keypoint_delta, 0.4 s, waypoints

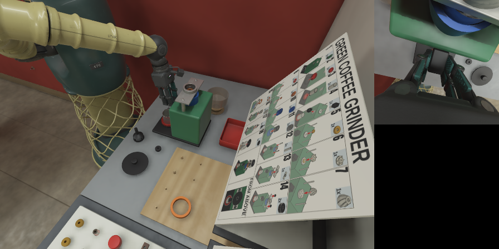R -86 565 653, 15 99 -6, -40 1 -92, 31. Camera 1491, -1 75 66, 100 2 0

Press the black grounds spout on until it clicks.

R500500500496500490504500509
